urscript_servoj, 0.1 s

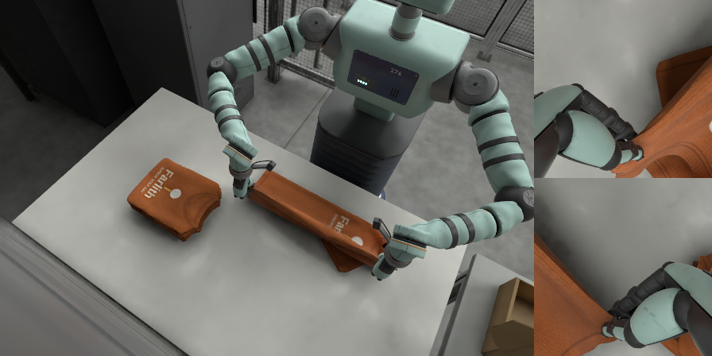R joints 65 52 -58 92 106 -106 84, 490 -195 77, -55 0 -84, 84 1 -55, 0, tips 14 30 105, 18 42 105, 4 41 105. L joints 62 56 -55 91 106 -105 78, 496 234 78, -55 0 -84, -84 0 55, 0, tips 13 -30 105, 18 -41 105, 3 -41 105. Torso joints 257. Base. Camera 947 128 1028, -46 -27 -85, -52 85 2
servoj([1.1303, 0.9086, -1.0041, 1.6134, 1.8576, -1.8472, 1.4624]) # right
rq_move(255) # right
set_thumb([0.014, 0.030, 0.105]) # right
set_index([0.018, 0.042, 0.105]) # right
set_middle([0.004, 0.041, 0.105]) # right
servoj([1.0863, 0.9690, -0.9563, 1.5886, 1.8582, -1.8396, 1.3652]) # left
rq_move(255) # left
set_thumb([0.013, -0.030, 0.105]) # left
set_index([0.018, -0.041, 0.105]) # left
set_middle([0.003, -0.041, 0.105]) # left
set_torso([0.257])
set_base([0.000, 0.000, 0.0000])

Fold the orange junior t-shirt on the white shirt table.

servoj([1.1320, 0.8971, -1.0063, 1.5902, 1.8543, -1.8477, 1.4506]) # right
set_thumb([0.019, 0.070, 0.080]) # right
set_index([0.014, 0.016, 0.090]) # right
set_middle([0.004, 0.029, 0.097]) # right
servoj([1.0898, 0.9541, -0.9581, 1.5584, 1.8584, -1.8403, 1.3495]) # left
set_thumb([0.019, -0.071, 0.080]) # left
set_index([0.015, -0.016, 0.089]) # left
set_middle([0.005, -0.028, 0.097]) # left
set_base([0.000, 0.000, -0.0005])
